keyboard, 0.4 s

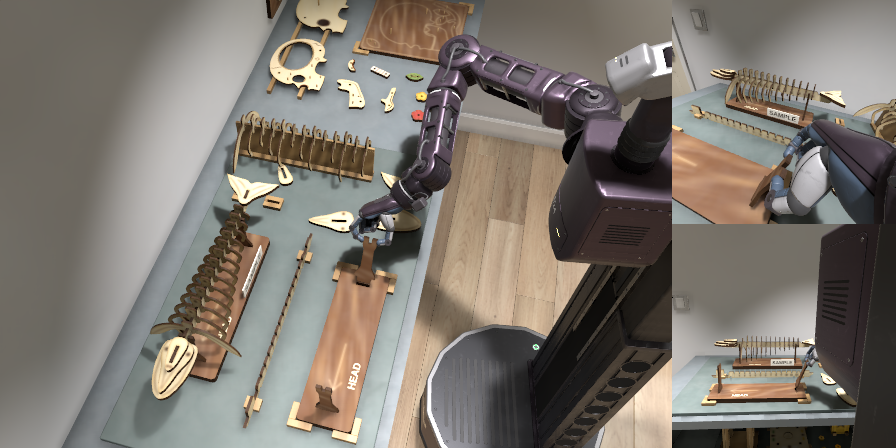R 73 1146 769, -14 83 -54, -97 0 26, 15, tips 14 19 91, 14 57 92, 5 38 53, -8 36 47, -19 35 43. Base. Camera 1289, 0 81 58, 100 0 0

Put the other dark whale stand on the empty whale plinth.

> f1 s2 x15 thumb 0 1 -1
